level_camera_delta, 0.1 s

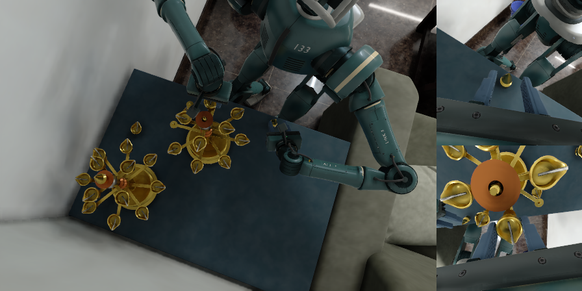R -24 830 299, 0 100 0, -97 0 26, 40. L 212 1029 284, -4 64 76, 100 1 4, 41. Base. Camera 1120, 0 98 20, 100 0 0

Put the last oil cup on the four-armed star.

R499511500500500500490 L499523508500500500500 B500500500
